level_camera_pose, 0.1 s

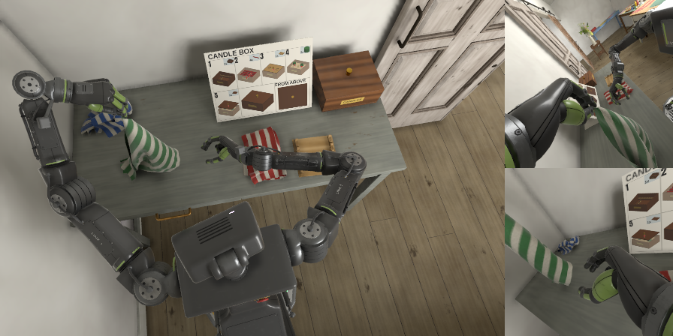R -182 1073 476, -86 46 -22, -25 0 97, 40, tips 15 19 125, 24 74 126, 6 74 125, -10 40 66, -22 40 59. L -388 793 484, 30 95 6, -93 31 -19, 0, tips 17 -47 122, 24 -53 125, 6 -49 122, -10 -43 56, -22 -42 51. Base. Camera 2052, -2 93 36, 100 2 0
R455768369414546478475500597040t500500500i500500500m500500500r500500500l500500500 L403698371530595506407531481000t500500500i500500500m500500500r500500500l500500500 B500500500

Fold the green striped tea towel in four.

L404698371530595502405530492000t501486493i498510495m499504497l501501500
